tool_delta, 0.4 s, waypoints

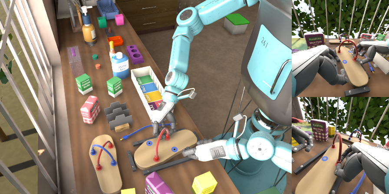R 75 682 488, 23 83 -50, -88 -4 -48, 2, tips 18 33 107, 19 57 108, 6 45 62. L 156 650 430, -33 71 62, 88 0 47, 18, tips 17 -24 106, 17 -69 108, 7 -44 74. Base. Camera 707, 0 69 72, 100 0 0

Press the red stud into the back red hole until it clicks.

R492499512501500501498t501518489i504481485m500500500 L500500500500500500501t501500500i500500500m500500500 B500500500
